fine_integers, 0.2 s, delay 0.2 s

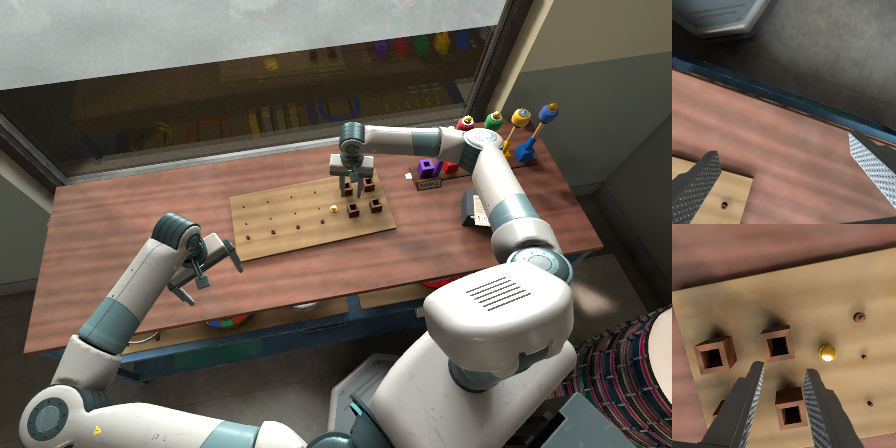R 638 -269 107, -1 0 -100, 70 72 -1, 40. L 570 235 252, 0 0 -100, 0 100 0, 128. Base. Camera 99 210 1176, 39 -30 -87, -62 -78 -1
63777,-26914,10670,-11812,-29019,36,4031,57029,23470,25239,3,-31397,-34,12800,0,0,0

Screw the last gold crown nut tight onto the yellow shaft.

66730,-21858,7446,-11833,-29083,-26,4032,57031,23523,25220,3,-31396,-30,12800,-4,1,3
